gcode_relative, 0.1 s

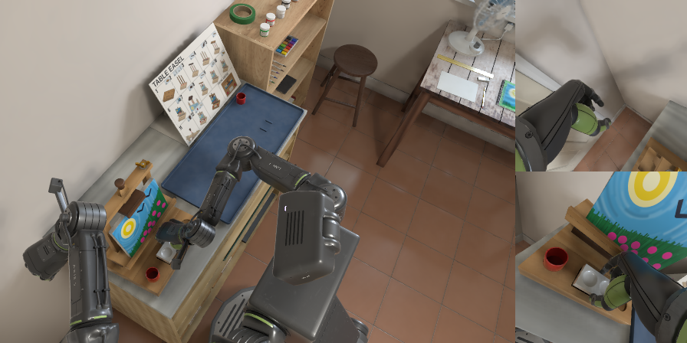R 421 33 76, 2 0 -100, 100 7 2, 29, tips 16 17 124, 15 77 125, 7 45 63, -11 43 56, -22 42 51. L 536 278 379, 19 -9 -98, -42 -91 0, 15, tips 15 -26 125, 15 -68 126, 6 -44 74, -10 -41 66, -21 -39 60. Base. Camera 49 358 1276, 19 -51 -84, -87 -49 10

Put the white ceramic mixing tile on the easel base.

T1 G91 G1 X1.0 Y-1.9 Z-2.5 A-1.4 B-0.5 C0.6 S13.6
T2 G91 G1 X0.0 Y0.0 Z0.0 A0.0 B0.0 C0.0 S15.2
